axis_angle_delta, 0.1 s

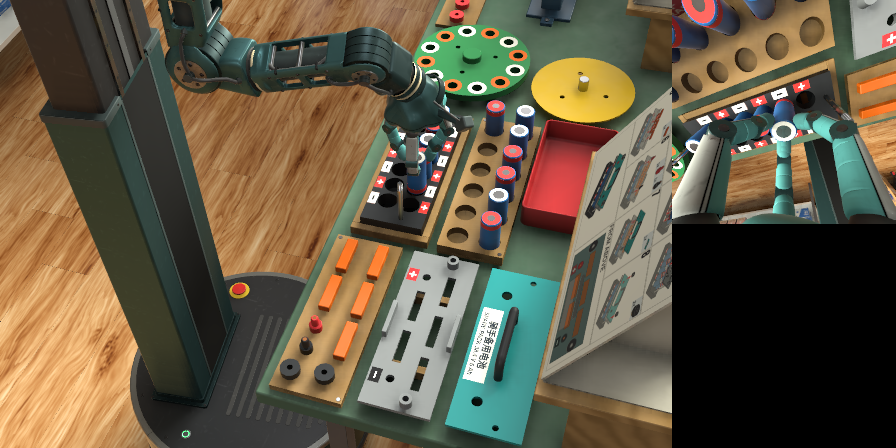R 378 29 103, 0 1 -100, -84 -55 -1, 26, tips 0 -21 152, 18 11 152, -18 10 153. Base. Camera 563 -1014 1114, -21 64 -74, 97 22 -8

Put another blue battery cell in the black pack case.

position: 0.0 0.1 -0.6; gripper: 1.1; thumb: 0.0 1.6 -0.8; index: -1.8 -1.1 -1.0; middle: 2.1 -1.2 -1.2
base: 0.0 0.0 0.0
